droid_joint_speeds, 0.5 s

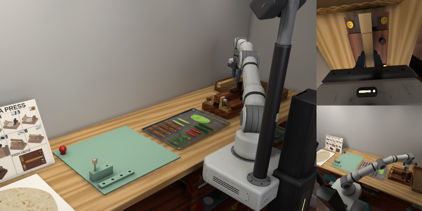R joints 49 64 32 0 84 -138, 548 -565 190, 0 0 -100, -100 2 0, 24. Torso joints 560. Base. Camera -612 1223 890, 66 -64 -40, -69 -73 4

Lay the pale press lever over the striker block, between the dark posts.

[0.01, 0.05, -0.04, 0.00, -0.01, -0.04, 1.00, 0.000, 0.000, 0.000, 0.000]
